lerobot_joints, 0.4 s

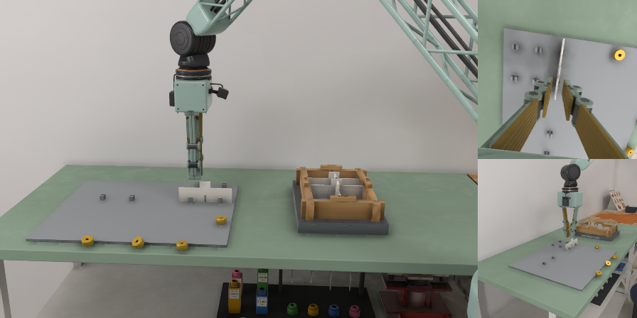R joints -1 39 92 0 49 -36, 859 15 101, 0 0 -100, -60 80 0, 22. Torso joints 22. Base. Camera -93 950 530, 62 -73 -29, -76 -65 0
{"j1.pos": -1.0, "j2.pos": 38.6, "j3.pos": 91.9, "j4.pos": 0.1, "j5.pos": 49.3, "j6.pos": -36.1, "grip.pos": 13, "t1.pos": 21.8, "forward.pos": 0.0, "left.pos": 0.0, "turn_left.pos": 0.0}

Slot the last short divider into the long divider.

{"j1.pos": -1.1, "j2.pos": 40.1, "j3.pos": 93.1, "j4.pos": -0.2, "j5.pos": 46.5, "j6.pos": -35.2, "grip.pos": 13, "t1.pos": 21.8, "forward.pos": 0.1, "left.pos": 0.0, "turn_left.pos": 0.0}
